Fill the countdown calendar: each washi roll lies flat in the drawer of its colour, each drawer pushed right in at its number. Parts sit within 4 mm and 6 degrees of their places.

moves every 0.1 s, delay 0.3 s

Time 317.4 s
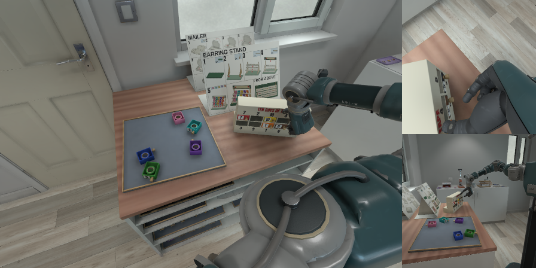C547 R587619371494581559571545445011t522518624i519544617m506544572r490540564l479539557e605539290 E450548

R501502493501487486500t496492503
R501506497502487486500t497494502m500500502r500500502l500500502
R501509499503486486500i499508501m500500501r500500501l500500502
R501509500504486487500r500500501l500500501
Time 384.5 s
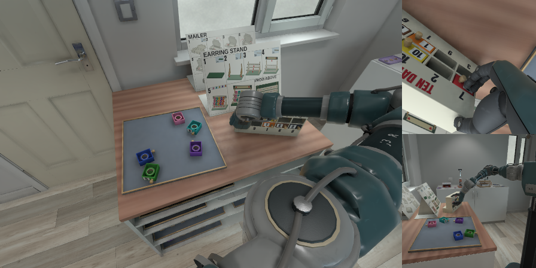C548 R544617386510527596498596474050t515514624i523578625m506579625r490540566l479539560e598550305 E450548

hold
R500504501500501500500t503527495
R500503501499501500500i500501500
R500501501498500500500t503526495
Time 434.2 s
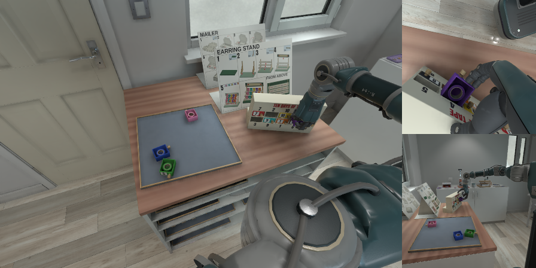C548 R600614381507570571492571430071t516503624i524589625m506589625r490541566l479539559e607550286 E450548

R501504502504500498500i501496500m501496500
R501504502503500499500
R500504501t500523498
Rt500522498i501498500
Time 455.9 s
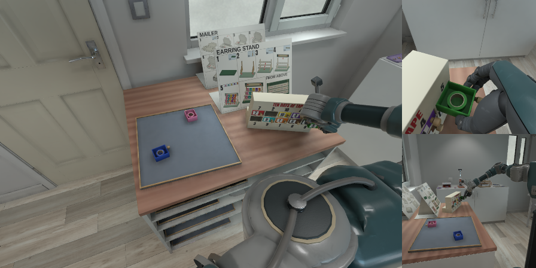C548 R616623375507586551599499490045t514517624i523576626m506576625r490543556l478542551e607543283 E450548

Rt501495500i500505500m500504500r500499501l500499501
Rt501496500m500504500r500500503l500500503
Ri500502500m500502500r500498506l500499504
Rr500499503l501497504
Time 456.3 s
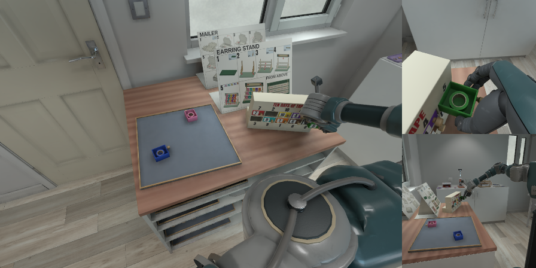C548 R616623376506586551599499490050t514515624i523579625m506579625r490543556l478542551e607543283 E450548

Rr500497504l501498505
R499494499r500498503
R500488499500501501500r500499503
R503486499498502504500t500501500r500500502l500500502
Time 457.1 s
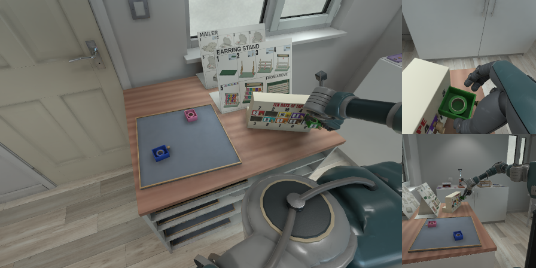C548 R617619376504587550599503488056t515511624i523582626m506582625r490540565l478539559e607542281 E450548

R508506501496503507500
R505508502
R504510503
R503510504500500500500
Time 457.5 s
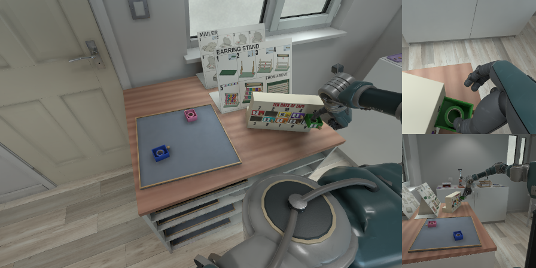C548 R622619376493591542596517479055t515512624i523582626m506582625r490540566l478539560e607543281 E450548

R503508504
R502504504
R502501503
hold
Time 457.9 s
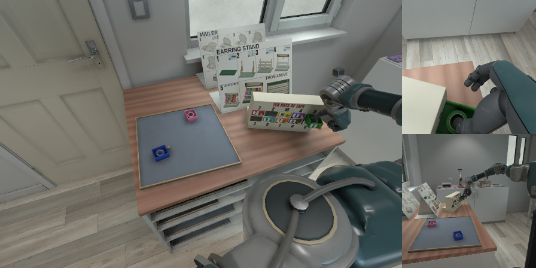C548 R624623377491591541596519478055t515512624i523582626m506582625r490540566l478539560e606544284 E450548

R499497500
R495491497
R492485493
R486484490501499498500e502495491
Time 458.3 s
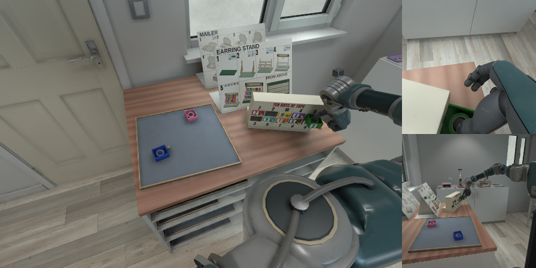C548 R625624378491591541596519479055t515512624i523582626m506582625r490540566l478539560e606545285 E450548

R480487488502498495500e502496491
R474492487503496492500e502495490
R470496486504495491500e501494492
R469498485505495490500e500495496
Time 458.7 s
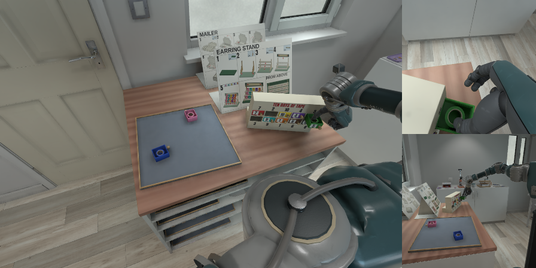C548 R621619375493591542596517480055t515512624i523582626m506582625r490540566l478539560e607543282 E450548

R471498486505495491500e500496497
R478498490503496493500e500498500
R486499493502497495500
R492499497
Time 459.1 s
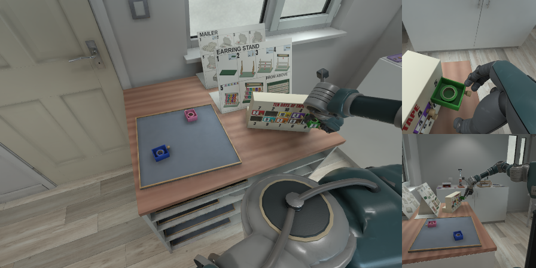C548 R610617370502588547599505487055t515512624i523582626m506582625r490540566l478539560e607540278 E450548

hold
hold
hold
R502500501499501501500
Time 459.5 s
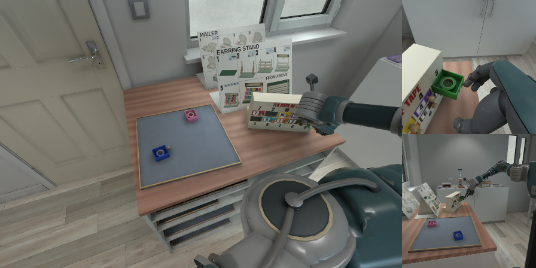C548 R605617367505587550600499490055t515512624i523582626m506582625r490540566l478539560e607539278 E450548

R506501503499502503500
R513501506498503505500
R519501509497504507500
R522501510496504508500
R523502511496505508500e499507508
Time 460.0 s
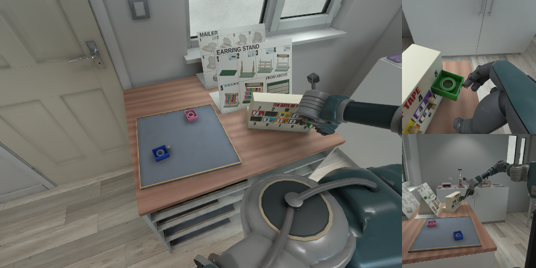C548 R607617368504587549599501489055t515512624i523582626m506582625r490540566l478539560e607539278 E450548

R523502511496505508500e499510510
R522502511497505508500
R517504509498503505500
R510508506499502502500
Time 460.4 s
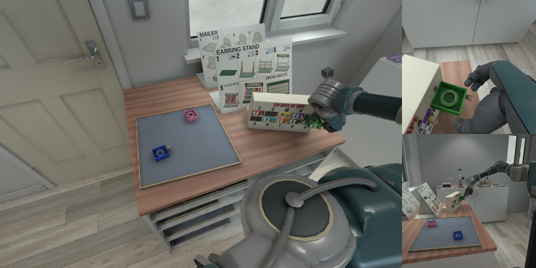C548 R616618372497590544598511482055t515512624i523582626m506582625r490540566l478539560e607540279 E450548

R505510504
R503511503
R502509504500500500500
R502507504
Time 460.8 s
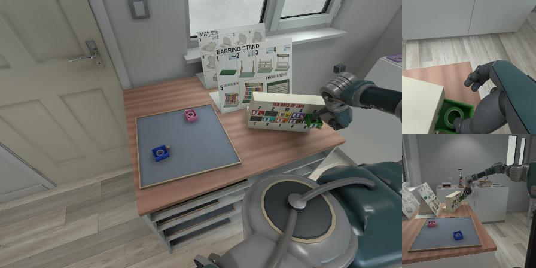C548 R623620376492591541596519477055t515512624i523582626m506582625r490540566l478539560e606543283 E450548

R501503504
R500500504
hold
R498497500
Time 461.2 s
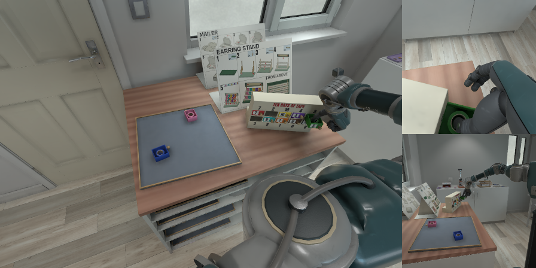C548 R625624378492591541595519477055t515512624i523582626m506582625r490540566l478539560e606544285 E450548

R496491496
R492485492e502498493
R486484489501499497500e503496488
R480488488502497495500
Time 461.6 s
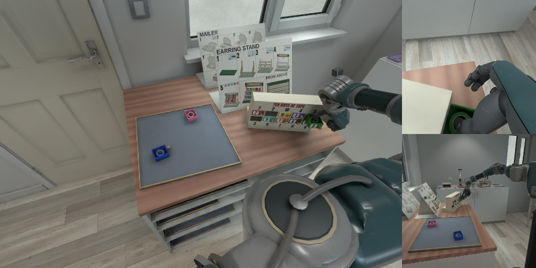C548 R625624379492591541595519477055t515512624i523582626m506582625r490540566l478539560e606544286 E450548

R474493486503495492500
R470496485504494491500
R469497485505494490500e501496493
R472497486504495491500e501498495
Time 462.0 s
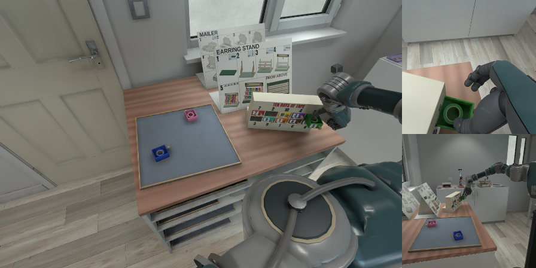C548 R620619375495590542596516479055t515512624i523582626m506582625r490540566l478539560e607542282 E450548

R478498490503496493500
R486499493502497496500
R493500497501498498500
hold
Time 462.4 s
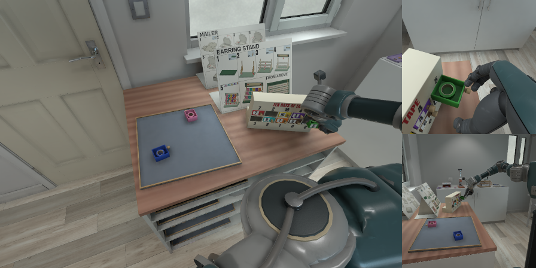C548 R609617369503588548599503487055t515512624i523582626m506582625r490540566l478539560e607539278 E450548

hold
R499498500499503501500t500497500i500503500m500503500
R499495501498507502500t500495500i500505500m500505500
R500492503496511504500
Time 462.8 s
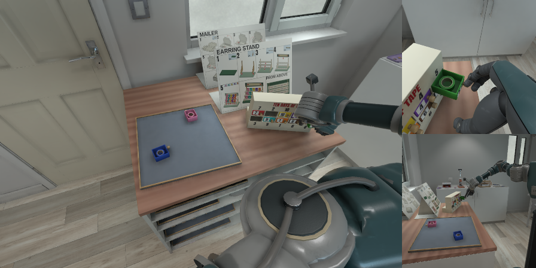C548 R605617367505587550600500490055t515512624i523582626m506582625r490540566l478539560e607538278 E450548

R501490505495514506500
R501489505496516507500e497509516
R501489505496517508500
R501489505497517508500
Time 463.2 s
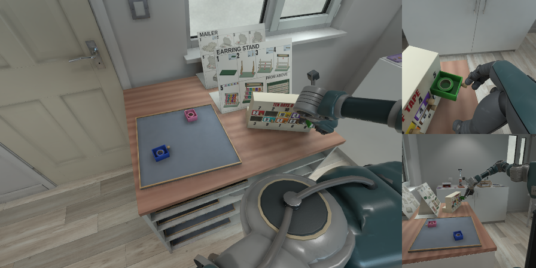C548 R606615368507588547598502481064t515508624i523586626m506586625r490540566l478539560e607539280 E450548

R501489505497516508500
R501490505498516508500
R502490506498517508500
R503490506499517508500
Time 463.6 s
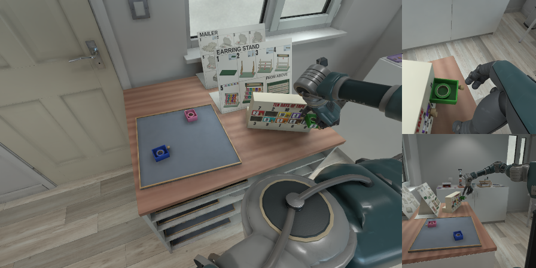C548 R607611370507592540590511458065t515507624i523587626m506587625r490540566l478539560e606541286 E450548

R502491506499516508500e495509515
R503492506500517508500e495510514
R503493507501517508500
R504495507501517508500
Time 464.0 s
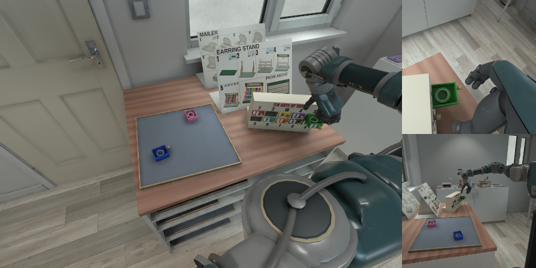C548 R608607372505593536575520437065t515507624i523587626m506587625r490540566l478539560e604543291 E450548

R504496507502516508500
R504498507503517507500
R504500507503517507500
R503502507503517507500
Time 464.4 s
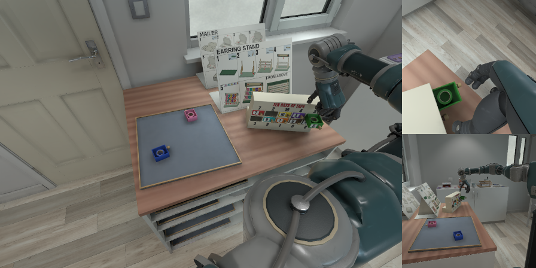C548 R610604375503594535555528421065t515507624i523587626m506587625r490540566l478539560e602546296 E450548

R503504507504517507500
R503505506505516507500e496510510
R503506505505516506500
R502507504505516506500
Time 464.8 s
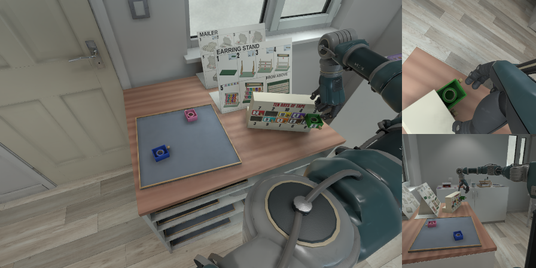C548 R612604379502592538531536412065t515507624i523587626m506587625r490540566l478539560e600548301 E450548

R502506504505516505500
R501505502504512504500
R500503501503508503500
R499501500
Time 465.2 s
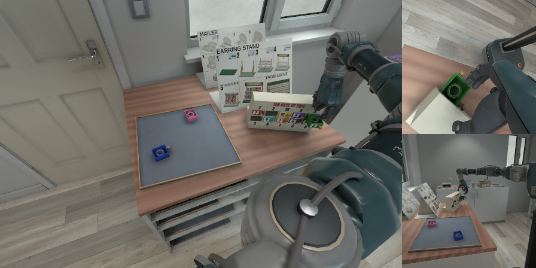C548 R613607382503590544505544410065t515507624i523587626m506587625r490540566l478539560e599551302 E450548

hold
hold
hold
R499503498
